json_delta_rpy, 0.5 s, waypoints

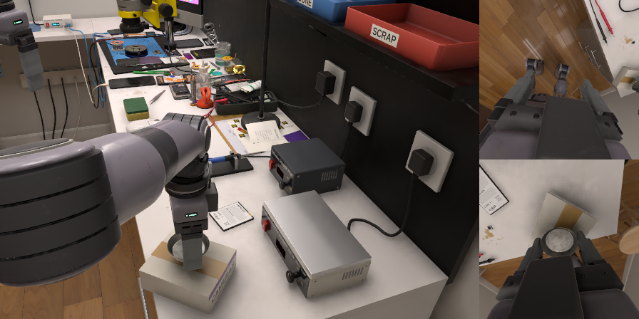R 333 -472 80, 0 1 -100, -78 -63 0, 69. L 398 -67 272, 0 0 -100, 0 -100 0, 94. Camera -68 -733 565, 77 33 -55, 42 -91 3

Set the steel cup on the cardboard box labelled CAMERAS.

{"right": {"position": {"x": -0.3, "y": 0.0, "z": -19.9}, "grip": 0.62}, "left": {"position": {"x": 0.0, "y": -0.1, "z": -0.1}}}
